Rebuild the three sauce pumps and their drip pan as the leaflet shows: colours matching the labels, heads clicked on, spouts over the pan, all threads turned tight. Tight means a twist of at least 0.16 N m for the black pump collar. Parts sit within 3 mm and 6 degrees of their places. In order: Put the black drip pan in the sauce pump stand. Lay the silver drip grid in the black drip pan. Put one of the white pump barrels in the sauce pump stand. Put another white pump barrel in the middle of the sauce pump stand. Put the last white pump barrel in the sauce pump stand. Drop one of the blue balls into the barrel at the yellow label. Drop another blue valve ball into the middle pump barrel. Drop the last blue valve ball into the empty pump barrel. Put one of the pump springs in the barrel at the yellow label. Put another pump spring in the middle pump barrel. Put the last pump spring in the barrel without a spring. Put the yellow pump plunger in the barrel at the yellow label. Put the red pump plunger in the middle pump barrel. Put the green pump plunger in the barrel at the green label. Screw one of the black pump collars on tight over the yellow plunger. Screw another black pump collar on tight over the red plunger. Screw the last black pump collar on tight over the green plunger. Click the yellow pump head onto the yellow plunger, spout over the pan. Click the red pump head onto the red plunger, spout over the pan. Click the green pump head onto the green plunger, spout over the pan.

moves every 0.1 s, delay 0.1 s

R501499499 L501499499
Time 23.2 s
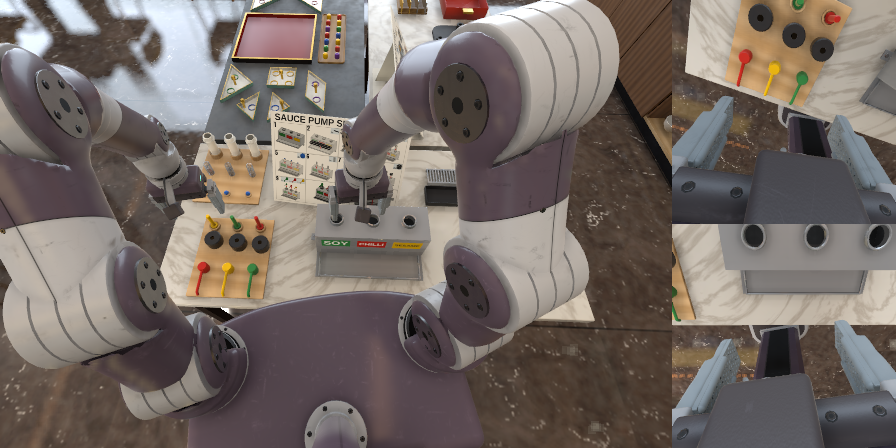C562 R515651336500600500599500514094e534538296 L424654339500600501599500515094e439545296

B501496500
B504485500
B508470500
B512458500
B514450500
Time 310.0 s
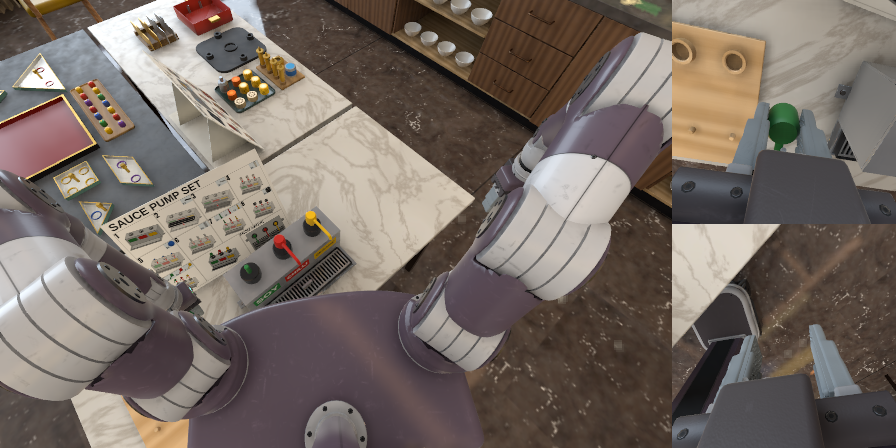C562 R602664348500600500599500515048e575553311 L415697296500600500574500567029e420570291

Re500501500 L535466540e533467534
L542468533
L544472532
L546480524
L539488517
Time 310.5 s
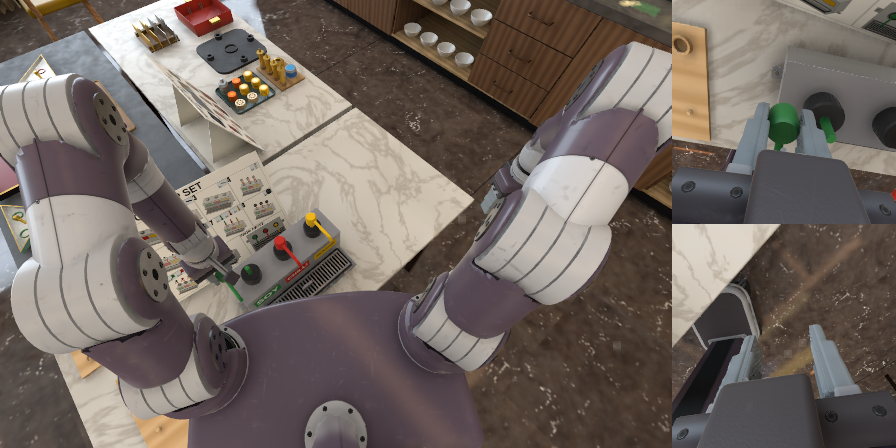C562 R602666348500600500599500515048e575555311 L435684313498600499574502568029e436559306

L528494511
L515497507
L505498503
hold
hold
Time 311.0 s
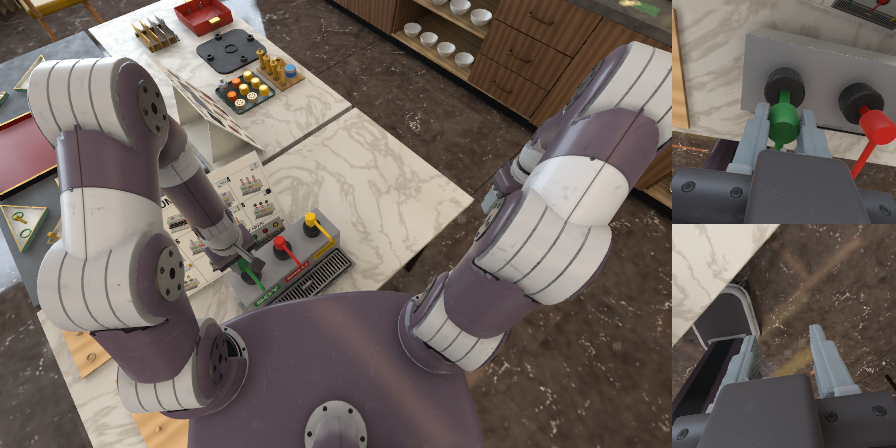C562 R602666348500600500599500515048e575555311 L446682318500600500574500567029e447556309

hold
hold
hold
L499500498
hold
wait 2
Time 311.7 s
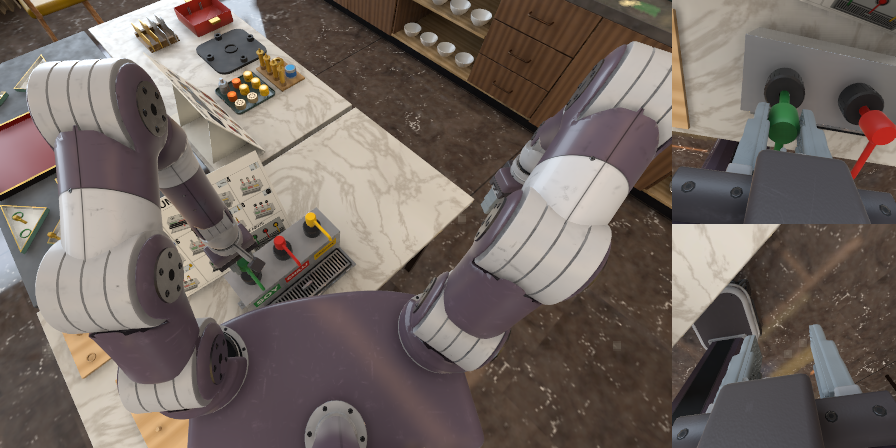C562 R602666348500600500599500515048e575555311 L446682317500600500574500567029e447556309

L500503499
L500507500
L500509499
L499509499
L499508499
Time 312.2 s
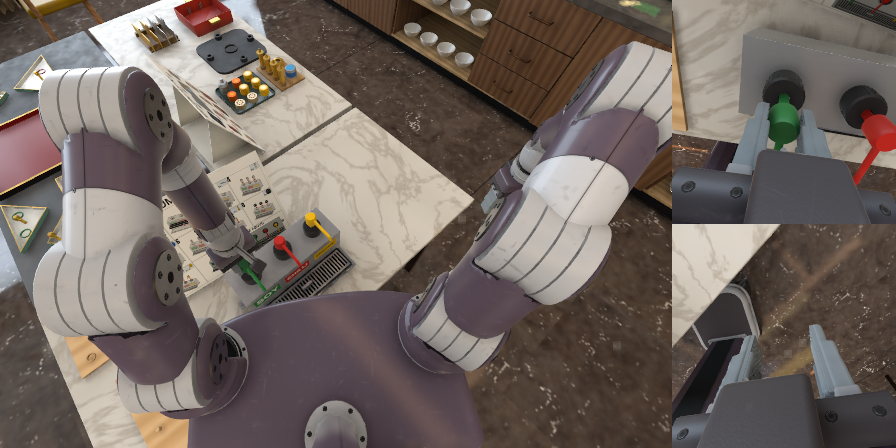C562 R602666348500600500599500515048e575555311 L446685318500600500574500567029e447559309

L499508499
L499509498
L499510499
L499507499
hold
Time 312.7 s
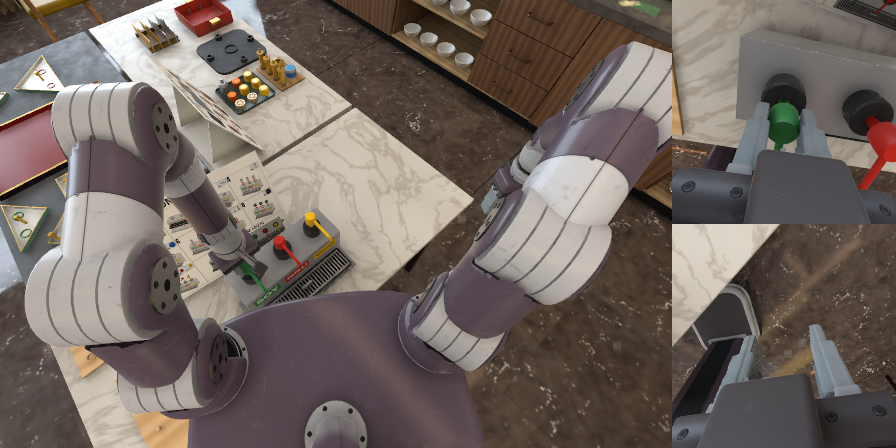C562 R601666348500600500599500515048e574555312 L446688318500600500574500567029e447562310

L499503499
L499500499
hold
hold
hold
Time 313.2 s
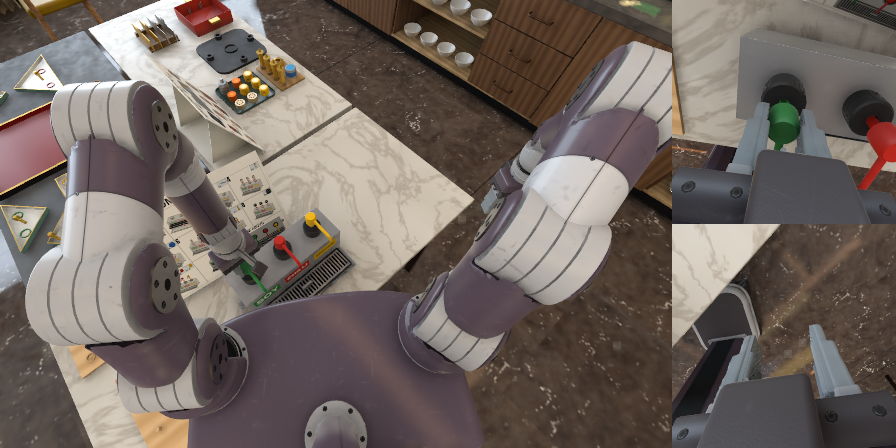C562 R602666348500600500599500515048e575555311 L446688318500600500574500567029e447562309

L499499499
hold
hold
hold
L500499498500500500513
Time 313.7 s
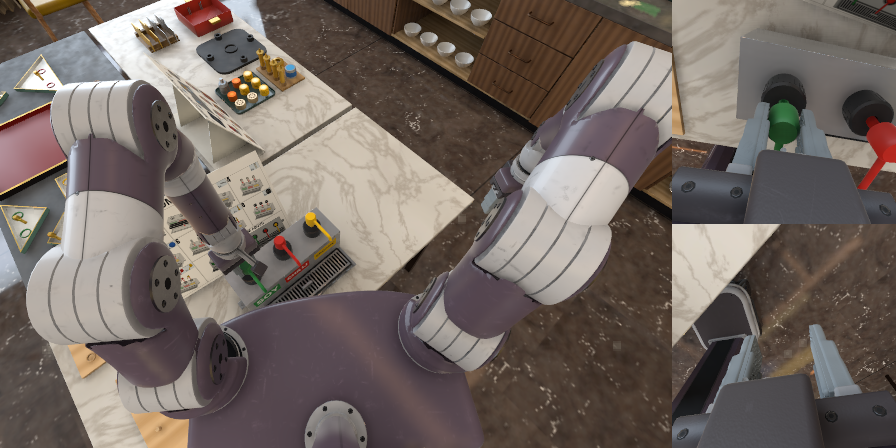C562 R602666348500600500599500515048e575555311 L446688318500600500574500567029e447562309

hold
hold
L499500499
hold
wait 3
L500498499
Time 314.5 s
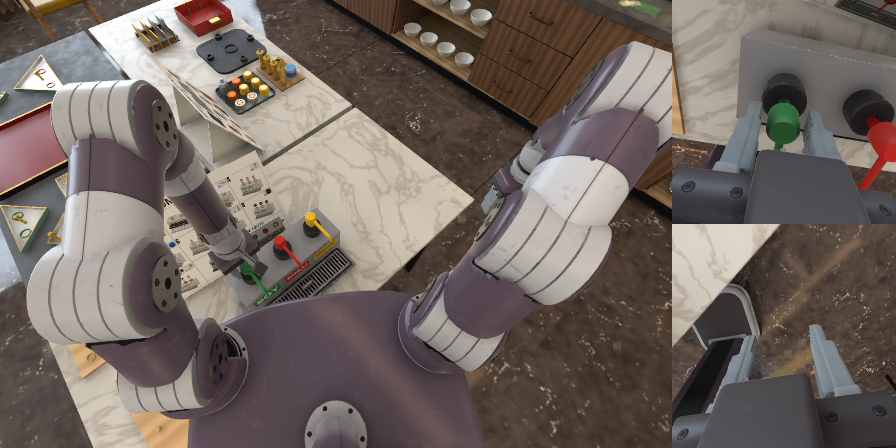C562 R602666348500600500599500515048e575555311 L446688318500600500574500567042e447562309

L500491499
L499484498
L497480495
L495479492
L495480491
